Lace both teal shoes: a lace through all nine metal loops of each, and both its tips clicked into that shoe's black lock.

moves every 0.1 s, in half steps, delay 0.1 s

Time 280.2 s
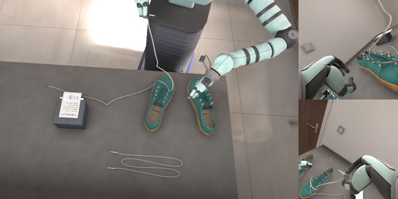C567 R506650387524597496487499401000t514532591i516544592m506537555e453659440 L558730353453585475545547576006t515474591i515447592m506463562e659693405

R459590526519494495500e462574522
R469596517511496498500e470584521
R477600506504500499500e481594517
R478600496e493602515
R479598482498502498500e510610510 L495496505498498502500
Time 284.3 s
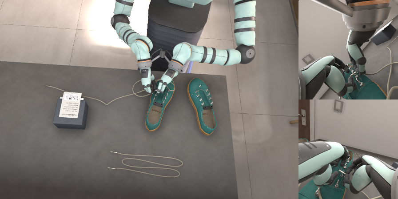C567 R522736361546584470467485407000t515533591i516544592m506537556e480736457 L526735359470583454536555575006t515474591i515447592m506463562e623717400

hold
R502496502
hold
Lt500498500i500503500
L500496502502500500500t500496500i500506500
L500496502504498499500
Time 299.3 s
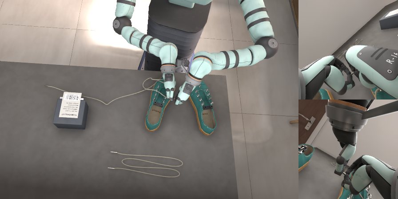C567 R539731349517580442476446419000t515531590i516543591m505537557e484725443 L544731348479598502530505595000t515468590i516457592m505463553e632692392

Rm500500498 L502494502t500502500i500498500
L508488501t500503500i500497500
Ri501496498 L516480499t500506500i499492500m500500502
Rm500501499 L529478495503500505500i499492500m500500505
R500494502 L538482490505500509500t500502500m500502506
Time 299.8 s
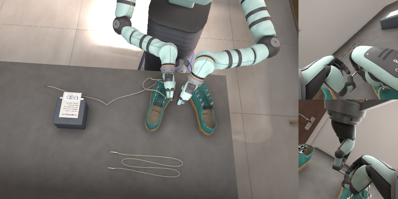C567 R539731349517580442476446419000t514531590i516543591m505537555e484725443 L548728347477597503530504595005t515474590i515449592m505463555e636690392

R502480502 L534490490502500511500m500501506
R500464502e496484487 L526496492502500511500m500500505
R497446504498500502500 L515498496
R495434505
R493422505495502503500 Lm500500501
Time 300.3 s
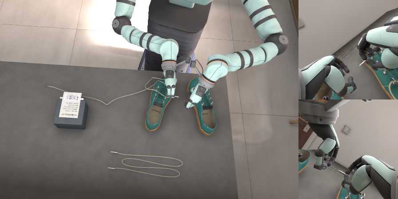C567 R539720349516579441477445420000t514531590i516543591m505538554e483722440 L554727345471595505529504596006t515474590i515447592m505463562e642690395

R491414505493506507500e504472478 L497496504
R491406505490508509500e504468474
R489404506488506510500e502464476
R487406506488506510500e491450472
R489406506488506508500e491444470
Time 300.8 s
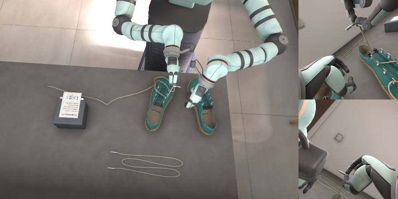C567 R536696349507574434477436426000t514531590i516543591m505538554e483712434 L554727345471595505529504596006t515474590i515447592m505464562e642690395

R489410506490506509500e500454476
R489414506490506509500e505460481
R493432507493506507500e505468485
R495456505495504503500
R495476503496502501500
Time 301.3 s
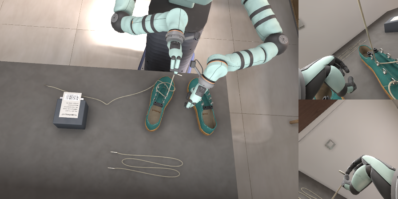C567 R534676350499570428478430432000t514531590i516543592m505538554e485702429 L554727345471595505529504596006t515474590i515447592m505464562e642690395

hold
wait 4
L499496504
hold
hold
R487504518505498497500 L491496507494500501500
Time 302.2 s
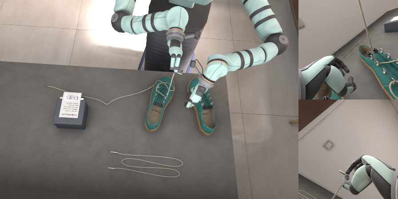C567 R534676350498569428478429433000t514531590i516543592m505538554e484702428 L554727345471595505529504596006t515474590i515447592m505464562e642690395

R472514532507498493500 L482494509487502502500
R453524549510498490500 L474492510484502501500
R441534561515496486500 L470490511482502501500
R437544562519496485500e456552545 L470492511479502503500
R440554557519496485500e455548551 L470494511479502503500
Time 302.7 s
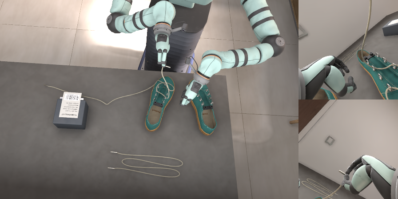C567 R521684363509577436473440425000t514531590i516543592m505538554e476714437 L547726347469595491531519593006t515474590i515447592m505464562e639693394

R448570544519496485500e458550558 L470494511479502503500
R456582529521496483500e462548558 L470494511477502502500
R465592514521496483500e466542557 L470496511477502502500
R471594501519496485500 L470498511479502503500
R478594488517496485500 L468498511479502503500
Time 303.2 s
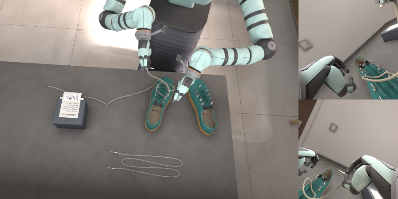C567 R511708369523584451469459414000t514531590i516543592m505538554e466727453 L538725348467590473532538587006t515474590i515447592m505464562e634700395

R482588473519494483500 L468498509477502502500
R481570446519494483500 L468500509477502504500e475522502
R480550428519496483500 L470500509479502505500
R502540431517496485500 L470500507479502503500
R525534447515496486500 L470502507479502503500
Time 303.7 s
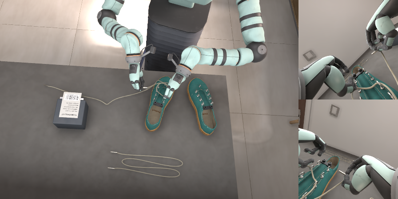C567 R507726357537587467468479408000t514531590i516543591m505538554e465726453 L530725350464583457532554578006t515474590i515447592m505464562e629705395

R534524469510498490500 L476500508484500501500
R533514487507498493500 L483498507487500502500
R521506497 L489498506
R508500499 L497498504
hold
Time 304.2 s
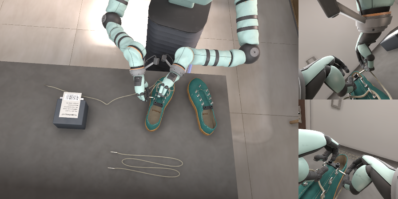C567 R514732351544586475469488406000t514531590i516543592m505538554e471724447 L525726350463577448532563571006t515474590i515447592m505464562e624710396

R502496502
hold
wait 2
R502494502 L502498500
Rt500503499i500498499m500499501
Rm500499502
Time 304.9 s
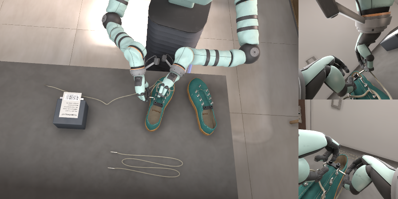C567 R514732351544586474469488406000t514531590i516543592m505538554e472724447 L525726350463577449532563571006t515474590i515447592m505464562e624710397

hold
Rt501503499
R500500502 L498498500502498498500
R500504500 L496502499507496495500
R500504500 L492504499511492494500
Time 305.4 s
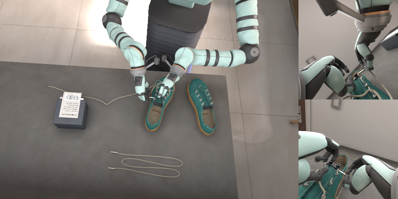C567 R514732351544586474469488406000t514532591i516543592m505537556e472724447 L525726350464578449532562572006t515474590i515447592m505464562e623710396

L490504498515490492500
R504496501 L490504496514490492500
R512494500 L493506495511492494500e475492494
R518492499 L495508495509494495500e481492495
R521492497 L496508497
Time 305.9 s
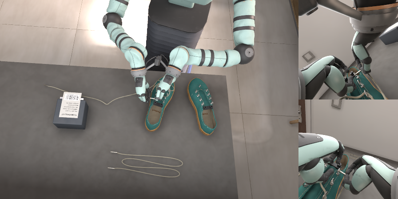C567 R515733350544586475469488406000t514532591i516543592m505537556e473724447 L523729349472586456529551581006t515474590i515447592m505464562e617709395

R516494499 L498506500
hold
hold
L500496502
hold
L500496502502500500500t500496500i500505500
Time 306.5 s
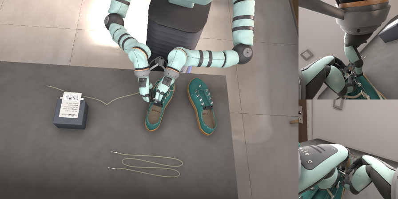C567 R518732349544586474469488406000t514532591i516543592m505537556e474724445 L523731348474587458529549582006t515474590i515447592m505464562e615709395

R502496502 L500496502504500501500
Li501505500
L502496502502500498500t500498500i501505500
Lt500498500i501505500
Ri501497498 Lt500497500i501505499
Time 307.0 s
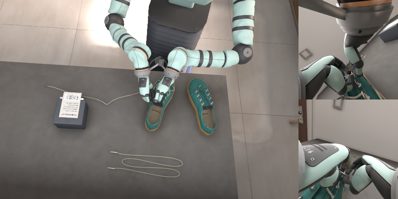C567 R518732349544586474469488406000t514532591i516543592m505537556e475724445 L523731348474588460529547584000t515470590i516453592m505464562e615709395

Lt500497500i500504499
Lt500499500
Lt500498499i500502499
L500498502t501496497i501504497m500500498
Lm500500497
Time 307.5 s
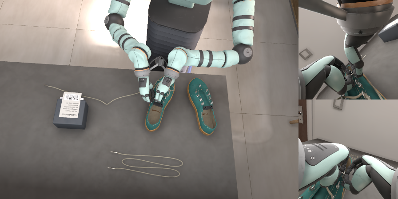C567 R518732349544586474469488406000t515532591i517543592m505537556e475724445 L523731348474588460529547584000t515469591i516456592m505464562e615709395

Lt501494497i501506497
Li501505497m500500497
Lt500496498i500503498
Lm500500497
hold
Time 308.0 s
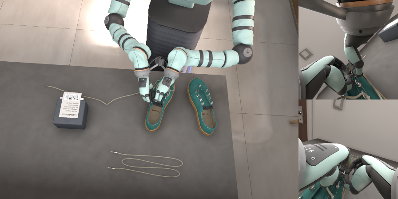C567 R518732349544586474469488406000t515532591i517543592m505537556e475724445 L523731348474588460529547584000t515469590i516457591m505464558e615709395

Lt500498499i500502499m500500499
Lt500499500i500501500m500500501
Lt500501500i500499500
Lt500502500i500498500
Lt500503500i500497500m500500501
